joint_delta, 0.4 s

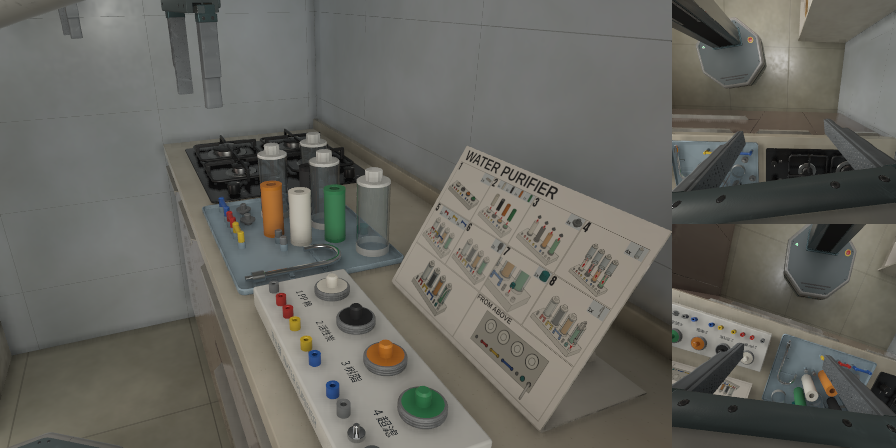R joints 108 48 -88 123 -71 97 -104, 472 -224 390, 0 0 -100, 0 100 0, 128. L joints 124 77 -90 126 -63 112 -125, 380 412 453, 0 0 -100, 0 100 0, 128. Torso joints 785. Base. Camera 219 -1050 532, 48 78 -40, 85 -53 -1

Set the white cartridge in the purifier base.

R501501501503501500502500 L502501501501503501501500 B579575456
